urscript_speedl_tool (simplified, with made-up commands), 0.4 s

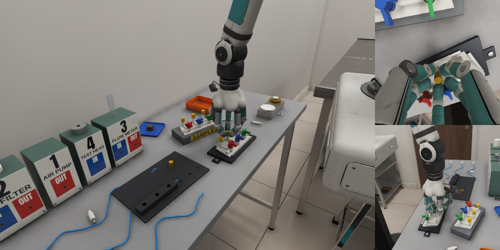R 112 397 666, 0 100 0, 87 0 -49, 22, tips 0 -19 147, 18 -7 147, 12 16 147, -10 16 147, -18 -6 147. Camera 452, -2 49 87, 100 5 0

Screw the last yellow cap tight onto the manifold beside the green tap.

speedl(in_tool([0.000, 0.000, -0.005, 0.00, 0.00, 0.00]), a=5)
rq_move(219)
set_thumb([0.000, 0.000, 0.000])
set_index([0.000, 0.000, 0.000])
set_middle([0.000, 0.000, 0.000])
set_ring([0.000, 0.000, 0.000])
set_little([0.000, 0.000, 0.000])
